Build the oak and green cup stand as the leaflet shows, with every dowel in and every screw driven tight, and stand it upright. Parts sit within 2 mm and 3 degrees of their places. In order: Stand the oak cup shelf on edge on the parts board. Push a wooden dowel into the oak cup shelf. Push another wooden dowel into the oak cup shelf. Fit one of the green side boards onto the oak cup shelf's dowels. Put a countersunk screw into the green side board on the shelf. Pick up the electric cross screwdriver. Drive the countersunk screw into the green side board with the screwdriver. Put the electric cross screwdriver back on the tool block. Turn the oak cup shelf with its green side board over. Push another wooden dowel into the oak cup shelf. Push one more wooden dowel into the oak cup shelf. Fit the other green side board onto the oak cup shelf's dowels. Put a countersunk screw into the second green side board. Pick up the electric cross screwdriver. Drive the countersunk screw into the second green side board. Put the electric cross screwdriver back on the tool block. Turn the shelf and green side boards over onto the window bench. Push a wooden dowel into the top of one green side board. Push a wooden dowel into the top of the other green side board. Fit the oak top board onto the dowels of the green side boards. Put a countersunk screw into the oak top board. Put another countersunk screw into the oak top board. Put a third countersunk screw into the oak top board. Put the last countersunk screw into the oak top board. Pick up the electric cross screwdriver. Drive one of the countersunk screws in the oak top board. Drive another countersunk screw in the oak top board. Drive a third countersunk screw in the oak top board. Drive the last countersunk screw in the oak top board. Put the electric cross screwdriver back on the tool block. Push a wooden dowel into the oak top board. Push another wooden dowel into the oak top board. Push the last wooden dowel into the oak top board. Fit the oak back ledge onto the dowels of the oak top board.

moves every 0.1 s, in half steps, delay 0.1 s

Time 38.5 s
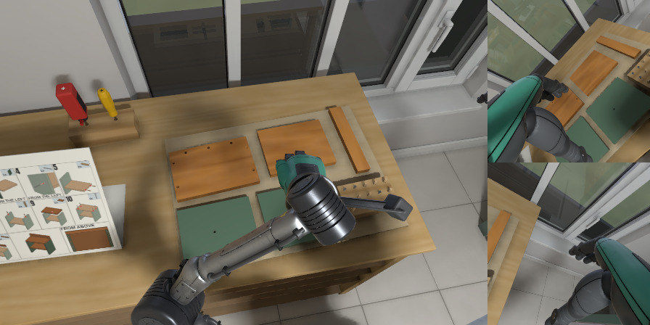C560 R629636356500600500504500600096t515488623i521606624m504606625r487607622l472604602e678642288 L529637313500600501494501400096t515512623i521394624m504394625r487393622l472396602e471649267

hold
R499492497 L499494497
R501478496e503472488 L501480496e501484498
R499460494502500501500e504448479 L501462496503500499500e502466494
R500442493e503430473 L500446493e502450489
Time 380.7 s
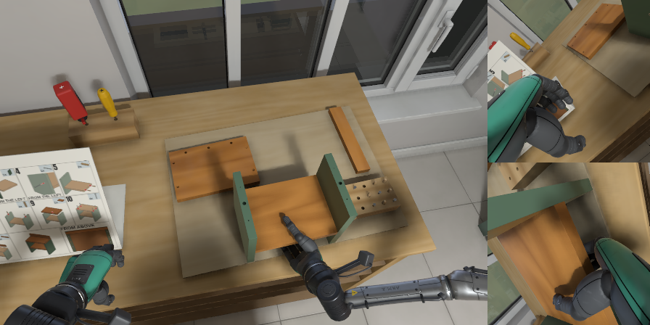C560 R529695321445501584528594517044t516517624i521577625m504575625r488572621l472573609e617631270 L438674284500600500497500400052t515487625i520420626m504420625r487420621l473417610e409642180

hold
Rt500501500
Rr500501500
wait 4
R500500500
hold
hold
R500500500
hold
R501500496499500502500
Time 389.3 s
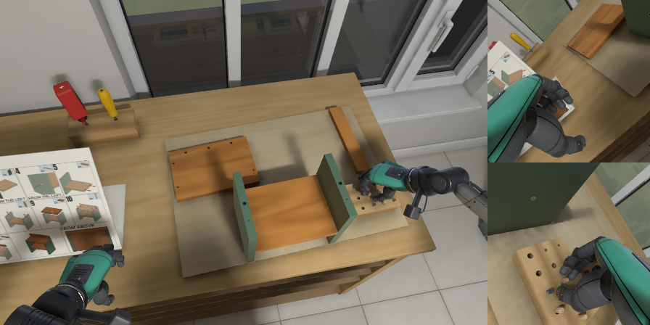C560 R587704346500600500425500566016t515531624i524563626m506562626r490540567l479539560e639637256 L438674284500600500497500400052t515487625i520420626m504420625r487420621l473417610e409641180

Ri500494500
Rt500505500i500494500m500494500
Rt500505500i500494500m500494500
Ri500494500m500494500
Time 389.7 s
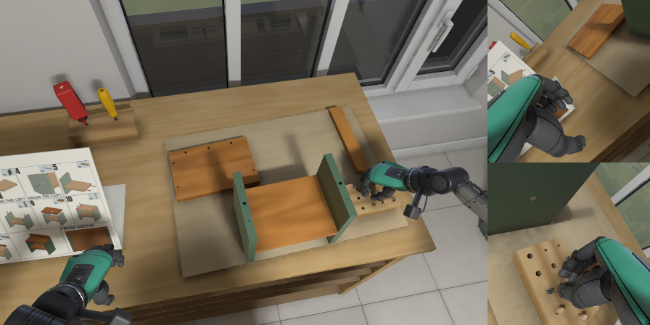C560 R587704346500600500425500567005t515536624i524557626m506556626r490540567l479539560e639637256 L438674284500600500497500400052t515487625i520420626m504420625r487420621l473417610e409641180

R501498498
R501490498t500501499i500499499m500500499r500500499l500500499
R500480500r500500498
R500474500l500500498
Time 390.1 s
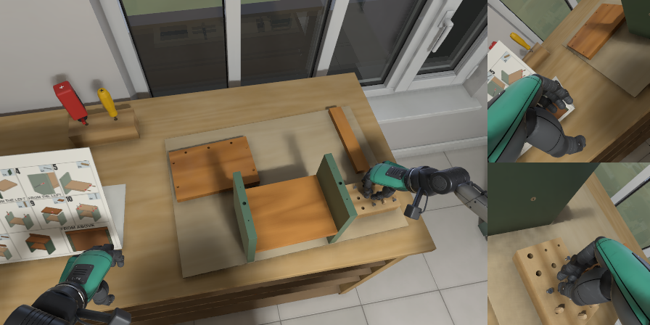C560 R587703346500600500425500567000t515538625i524552626m506552626r490540566l479539560e639637256 L438674284500600500497500400052t515487625i520420626m504420625r487420621l473417610e409641180

R498472499
R496458499
R491440499
R474426492
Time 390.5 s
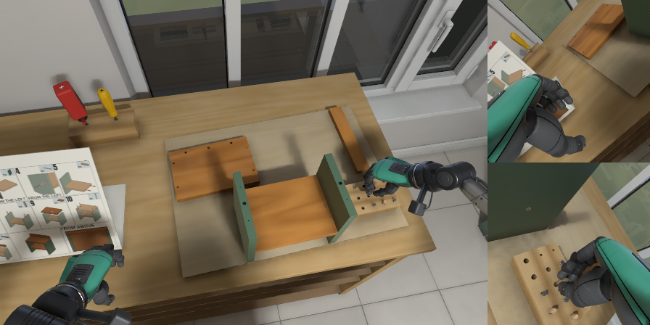C560 R586697346500600500425500567000t515538624i524554626m506553625r490540565l478539558e640635256 L438674284500600500497500400052t515487625i520420626m504420625r487420621l473417610e409641180

R456420488
R441416485e491466506
R436416484e486464510
R434416483e482462512
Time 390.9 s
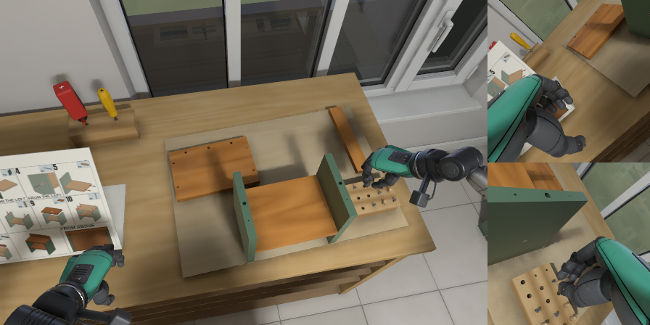C560 R579681343500600500425500567000t515538624i524554626m506553625r490540565l478539558e640630256 L438674284500600500497500400052t515487625i520420626m504420625r487420621l473417610e409642180

R437416483e480464513
R436414482
R436414482
R434416483
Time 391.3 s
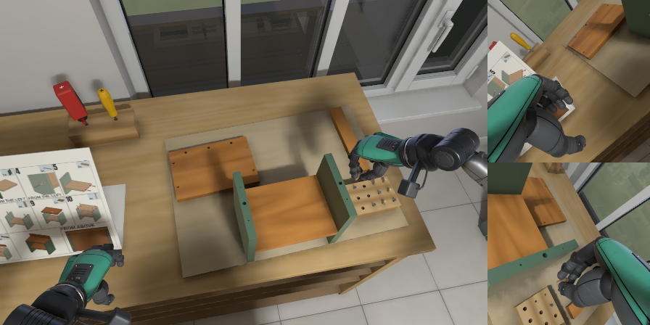C560 R565663340500600500425500567000t515538624i524554626m506553625r490540565l478539558e635622258 L438673284500600500497500400052t515487625i520420626m504420625r487420621l473417610e409642180

R434418483
R432426484
R430438483e457462515
R425456479
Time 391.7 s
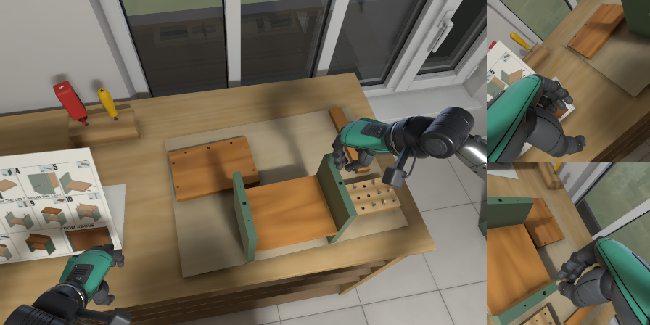C560 R551646336500600500425500567000t515538624i524554626m506553625r490540565l478539558e628615262 L438674284500600500497500400052t515487625i520420626m504420625r487420621l473417610e409642180

R419470478
R413490476
R408506476
R407522475e449490516
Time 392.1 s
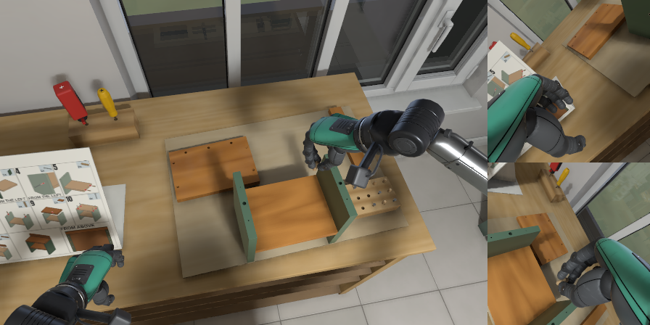C560 R534640331500600500425500567000t515538624i524554626m506553625r490540565l478539558e618610265 L438674284500600500497500400052t515487625i520420626m504420625r487420621l473417610e409642180

R402528474e442488515
R402532474e438490514
R405532474
R422534477
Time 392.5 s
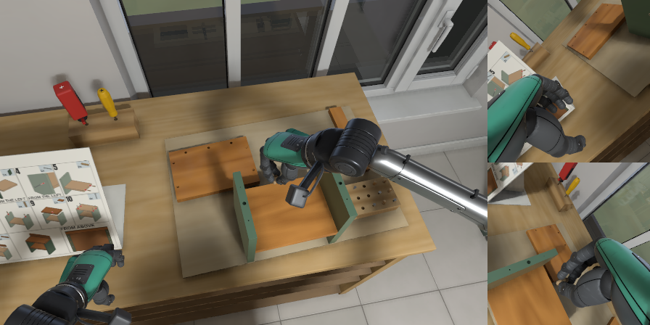C560 R514645326500600500425500567000t515538624i524554626m506553625r490540565l478539558e606608268 L438674284500600500497500400052t515487625i520420626m504420625r487420621l473417610e409642180

R442538483
R469544492
R489544498
R499530497
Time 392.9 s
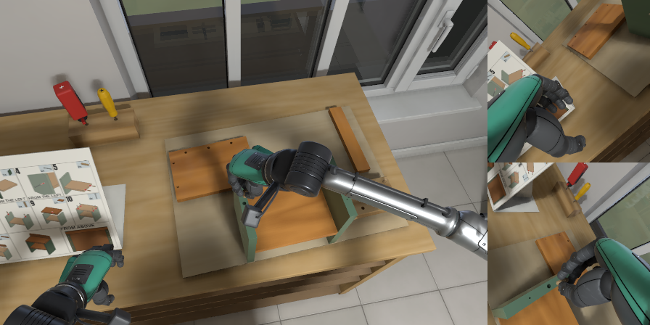C560 R501653322500600500425500567000t515538624i524554626m506553625r490540565l478539558e597610270 L437674284500600500497500400052t515487625i520420626m504420625r487420621l473417610e409642180

R501510498
hold
hold
R501502498
R501504498
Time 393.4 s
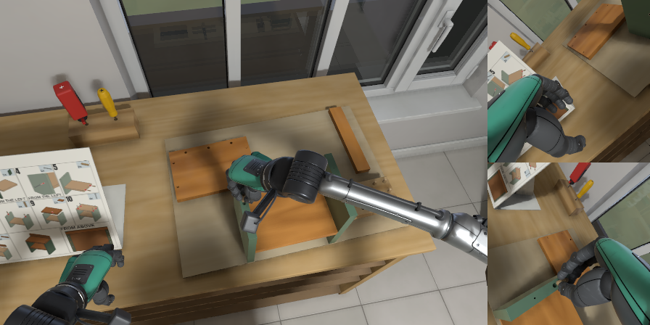C560 R501657322500600500425500567000t515538624i524554626m506553625r490540565l478539558e597611271 L438674284500600500497500400052t515487625i520420626m504420625r487420621l473417610e409642180

R502506497
R502506497
R502506497
R501508498
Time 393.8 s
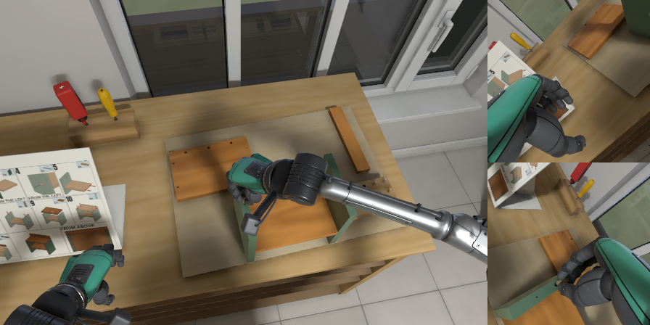C560 R501658321500600500425500566000t515538624i524554626m506553625r490540565l478539558e598612271 L438674284500600500497500400052t515487625i520420626m504420625r487420621l473417610e409642180

R502510501
R502510501
Rt500499500i499501500m500502500
Rt500496500i500505500m500506500r500500501l501500501
